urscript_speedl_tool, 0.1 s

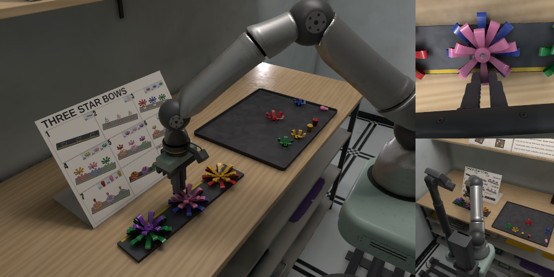R -77 600 701, 0 100 1, -60 1 -80, 11. Camera 1455, 0 53 84, 100 0 0

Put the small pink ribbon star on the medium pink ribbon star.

speedl(in_tool([0.000, 0.000, 0.000, 0.00, 0.00, 0.00]), a=5)
rq_move(194)
